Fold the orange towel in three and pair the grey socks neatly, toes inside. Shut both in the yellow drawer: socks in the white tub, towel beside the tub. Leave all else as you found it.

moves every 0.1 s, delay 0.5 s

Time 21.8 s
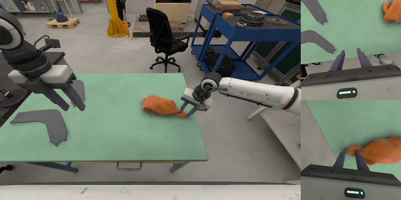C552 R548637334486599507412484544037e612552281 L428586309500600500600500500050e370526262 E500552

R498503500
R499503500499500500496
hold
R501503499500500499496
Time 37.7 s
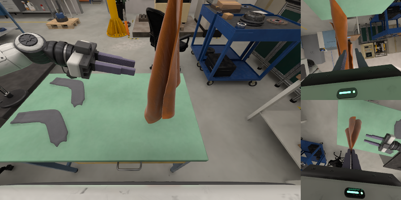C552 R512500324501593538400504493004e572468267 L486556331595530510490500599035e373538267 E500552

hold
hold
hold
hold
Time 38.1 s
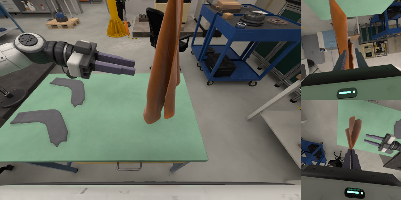C552 R512500324501593538400504493004e572468267 L486556331595530510490500599035e373538267 E500552

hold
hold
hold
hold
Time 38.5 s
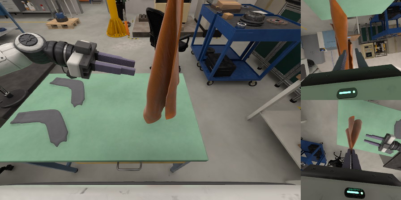C552 R512500324501593538400504493004e572468267 L486556331595530510490500599035e373538267 E500552

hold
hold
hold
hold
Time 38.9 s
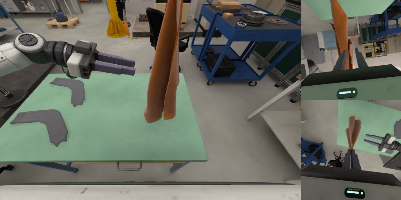C552 R512500324501593538400504493004e572468267 L486556331595530510490500599035e373538267 E500552

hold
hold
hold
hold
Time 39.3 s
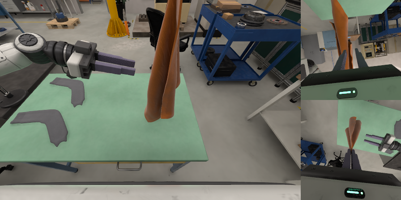C552 R512500324501593538400504493004e572468267 L486556331595530510490500599035e373538267 E500552

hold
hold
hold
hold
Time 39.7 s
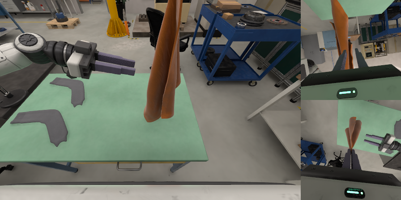C552 R512500324501593538400504493004e572468267 L486556331595530510490500599035e373538267 E500552

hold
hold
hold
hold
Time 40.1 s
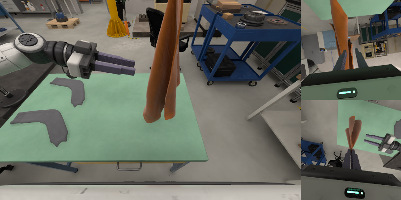C552 R512500324501593538400504493004e572468267 L486556331595530510490500599035e373538267 E500552

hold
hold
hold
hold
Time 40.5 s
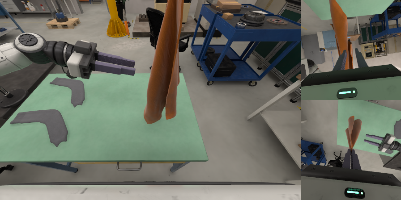C552 R512500324501593538400504493004e572468267 L486556331595530510490500599035e373538267 E500552

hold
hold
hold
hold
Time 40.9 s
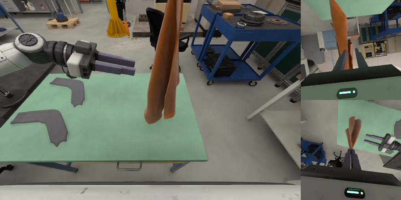C552 R512500324501593538400504493004e572468267 L486556331595530510490500599035e373538267 E500552

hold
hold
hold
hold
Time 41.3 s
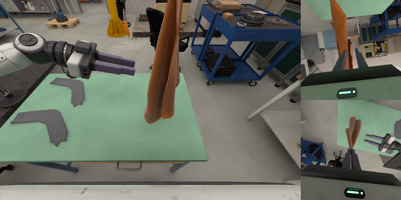C552 R512500324501593538400504493004e572468267 L486556331595530510490500599035e373538267 E500552

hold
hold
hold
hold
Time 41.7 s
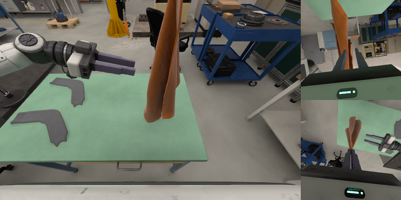C552 R512500324501593538400504493004e572468267 L486556331595530510490500599035e373538267 E500552

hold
L513506506500498500500e506506509
L525511511500496500500e512510517
L529511510500497500500e513506518
R500499500 L526508508500497500500
L523508505
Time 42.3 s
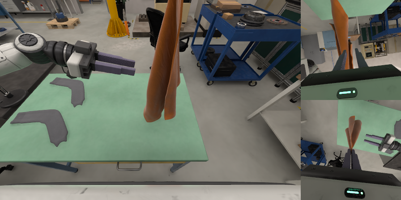C552 R512500324501593538400504493004e572468267 L486556331595530510490500599035e373538267 E500552

L521507503
L520507503
L519506504
L511504502
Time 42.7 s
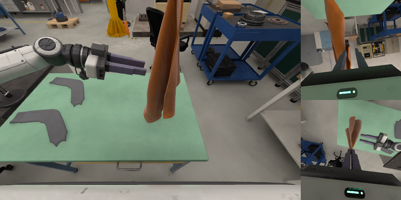C552 R512499324501593538400504493004e571468266 L496559335594530514486500599035e377540273 E500552

L503501500
hold
L500500500500500500465
hold
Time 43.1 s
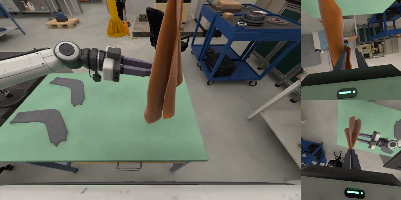C552 R512499324501593538400504493004e571468266 L506562336594530515485500599035e383541279 E500552

L500500500
hold
hold
hold
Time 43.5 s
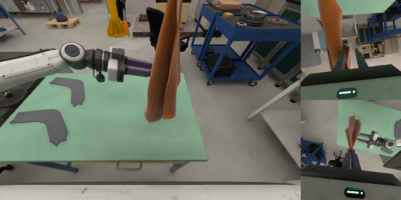C552 R512499324501593538400504493004e571468266 L508563337594530515484500599035e384541281 E500552

hold
hold
hold
hold
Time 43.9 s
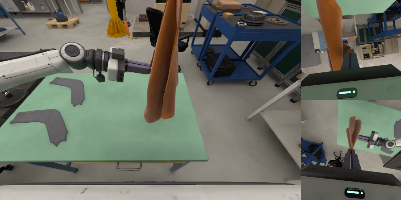C552 R512499324501593538400504493004e571468266 L508563337594530515484500599003e384541281 E500552

hold
hold
hold
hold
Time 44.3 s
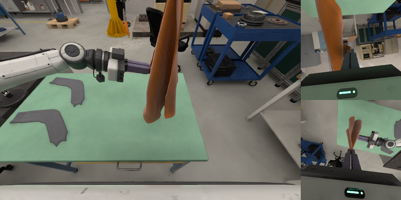C552 R512499324501593538400504493004e571468266 L508563337594530515484500599003e384541281 E500552

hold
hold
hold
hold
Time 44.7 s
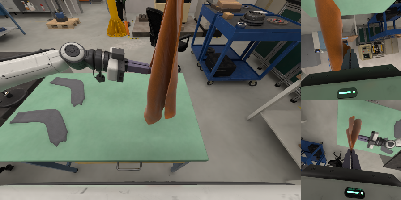C552 R512499324501593538400504493004e571468266 L508563337594530515484500599003e384541281 E500552

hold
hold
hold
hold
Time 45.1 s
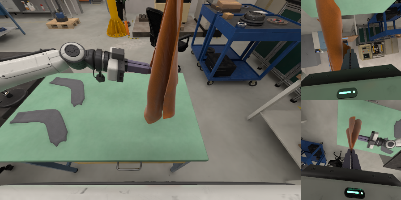C552 R512499324501593538400504493004e571468266 L508563337594530515484500599003e384541281 E500552

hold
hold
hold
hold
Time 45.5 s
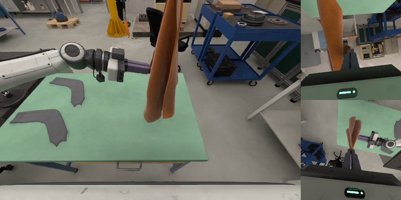C552 R512499324501593538400504493004e571468266 L508563337594530515484500599003e384541281 E500552

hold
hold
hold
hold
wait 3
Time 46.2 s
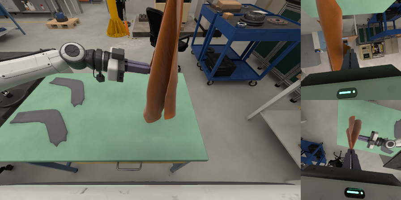C552 R512499324501593538400504493004e571468266 L508563337594530515484500599003e384541281 E500552

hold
R501500499500499500500 L498499498
R503504491500493501500 L491494489500500505500
R506508483500486502500 L483487479500501510500
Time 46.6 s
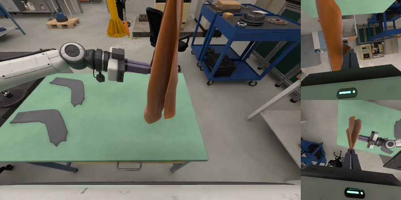C552 R512499324501593538400504493004e571468266 L508563337594530515484500599003e384541281 E500552

R508510479500483502500 L479484474500501512500
R507510480499482502500 L478485474500501512500
R506510481498482502500 L477485475500501512500
R507510480498483501500 L478485475500502512500
R507510479499483501500 L479485474499502512500
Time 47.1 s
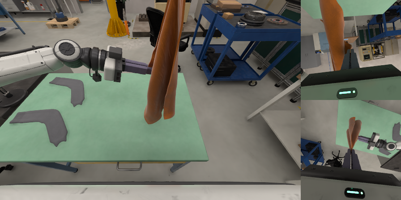C552 R512501321498593538401503485004e574468266 L505561333593534515484499599003e383538279 E500552

R507510479499482501500 L479484474499501511500e493482483
R507511480499482501500 L480484474500501511500e495482484
R507510480500483500500 L482485474500502512500
R508510480500483499500 L483485475500502512500
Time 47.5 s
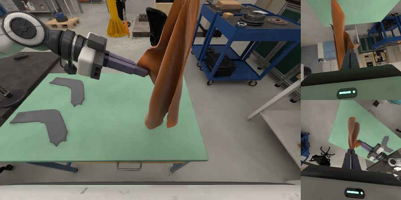C552 R516505313485593534409500459004e589473265 L495554322585551514486496599003e376525271 E500552

R508510480500483499500 L484484475500501511500
R508510480500483499500e515511496 L486484475500501511500
R508510480500483498500 L487484475500502512500
R509509481501483497500 L488484475499502512500
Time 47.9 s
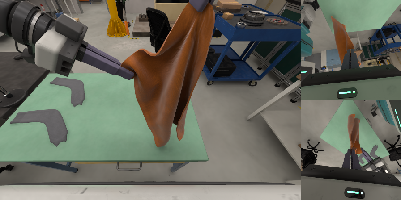C552 R519510304475592529423499436004e600479265 L486547311575565513488494599003e373518263 E500552

R509510481502483497500 L489484476499501511500
R508510480501482497500 L490484476500501511500
R509510480501482497500 L490484475500502511500
R509510481502483497500 L490484476500501511500e509478496
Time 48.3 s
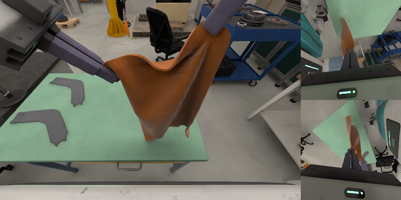C552 R522515295470593522442501418004e607485264 L479540299563577512490492599003e372512259 E500552

R509510481502483497500 L490484476500501511500
R509510481501483497500 L490484476500501511500
R508510482501484497500 L491485478499501511500
R505506489501490498500 L494491487499501507500
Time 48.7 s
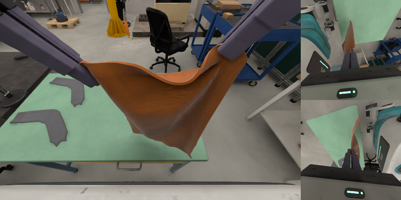C552 R526519286469594516466505406004e612490263 L473533288549587511493491599003e375504258 E500552

hold
L499500500
hold
hold
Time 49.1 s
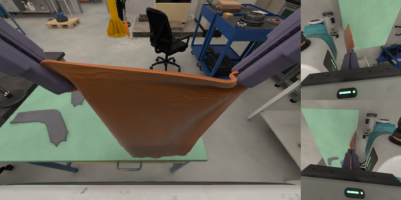C552 R530524278469595511492509401004e617494262 L469526278533594511495490599003e379495256 E500552

hold
hold
hold
hold
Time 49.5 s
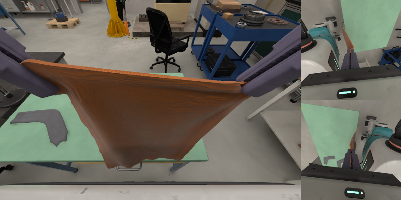C552 R531525276470595510498510400004e618496262 L468525275530595510496491600003e381492256 E500552

hold
hold
hold
hold
